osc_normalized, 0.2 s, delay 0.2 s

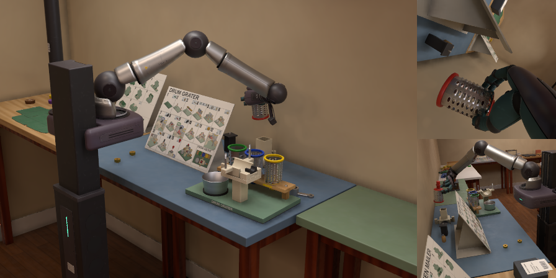R 629 -225 1148, 84 47 -27, -52 85 -13, 55, tips 15 10 125, 24 78 125, 7 80 125, -10 42 56, -22 42 51. Base. Camera -1103 -1708 1759, 66 68 -32, 71 -70 0

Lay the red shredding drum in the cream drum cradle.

[-0.083, -0.067, 0.068, -0.095, -0.139, 0.140, 0.16, 0.000, 0.000, 0.000, 0.000, 0.000, 0.000, 0.000, 0.000, 0.000, 0.000, 0.000, 0.000, 0.000, 0.000, 0.000, 0.000, 0.000, 0.000]
